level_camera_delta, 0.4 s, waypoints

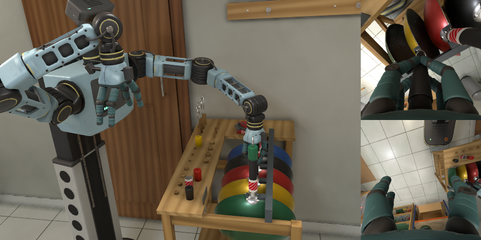R -188 354 888, 0 100 0, 46 0 89, 112, tips 19 -66 131, 19 66 131, -19 66 131, -19 -66 131. L 226 719 1207, 0 100 0, 75 0 66, 0, tips 19 5 130, 19 -7 130, -19 -7 131, -19 4 131. Base. Camera 847, -3 40 91, 100 8 0

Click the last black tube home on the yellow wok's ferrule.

R499500500t500500500i500500500m500500500r500500500 L500500500500500500523t499519501i500483500m500484500r500518500 B500500500
